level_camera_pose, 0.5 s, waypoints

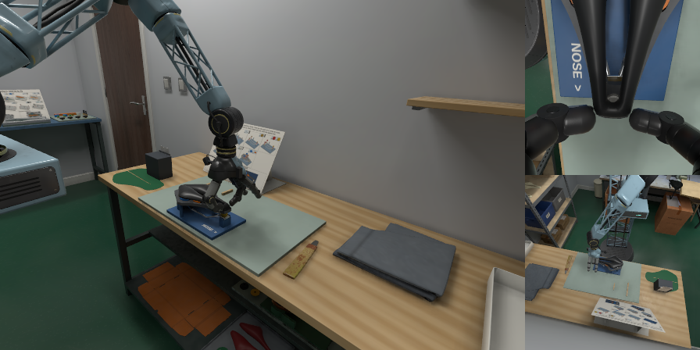R -102 418 787, -1 100 0, 66 1 75, 31, tips 0 -28 157, 30 118 163, 0 26 160, -30 124 157. Base. Camera 514, 1 36 93, 100 -4 0
R475604447499600500566501575031t500500500i500500500m500500500r500500500 B500500500

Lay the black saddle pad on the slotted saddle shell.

R475597446499600500566501575032i500507494
